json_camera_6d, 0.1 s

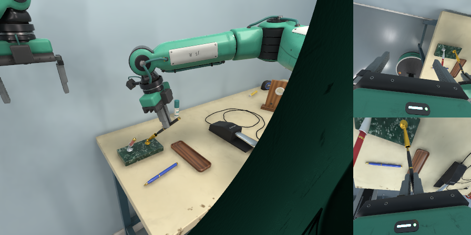R -32 17 585, 29 83 48, 36 -56 74, 9. L -344 -62 443, -2 88 47, 81 -26 53, 110. Camera 433, 2 -88 -47
{"right": {"position": [-0.032, 0.017, 0.585], "rotation": [-0.886, 0.037, 0.463, 0.365, -0.561, 0.743], "gripper": 0.009}, "left": {"position": [-0.344, -0.062, 0.443], "rotation": [-0.591, -0.391, 0.705, 0.806, -0.265, 0.529], "gripper": 0.110}}

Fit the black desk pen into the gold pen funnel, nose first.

{"right": {"position": [-0.037, 0.021, 0.592], "rotation": [-0.886, 0.035, 0.462, 0.365, -0.561, 0.743], "gripper": 0.000}, "left": {"position": [-0.344, -0.062, 0.443], "rotation": [-0.591, -0.392, 0.705, 0.806, -0.265, 0.529], "gripper": 0.110}}
